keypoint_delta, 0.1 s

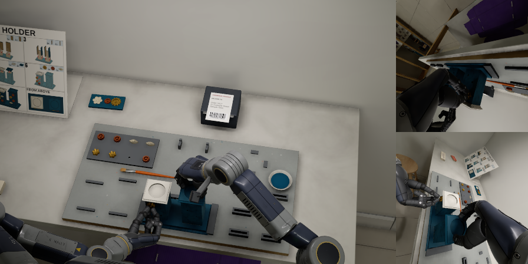R -40 1435 839, 0 100 0, -76 0 65, 43, tips 15 18 125, 23 76 125, 6 76 125, -10 40 66, -21 39 60. L -164 1502 804, 22 -2 98, -71 -69 14, 0, tips 15 -40 125, 24 -51 126, 6 -54 126, -10 -40 66, -22 -39 60. Base. Camera 1621, -1 81 58, 100 2 0

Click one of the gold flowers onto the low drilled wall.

R501510500504499496497500502t503499501i500500500m500502501r500500500l500500500 L502499504496497500502503499t501494498i499503499m500502499r500499499l501500499 B500500500
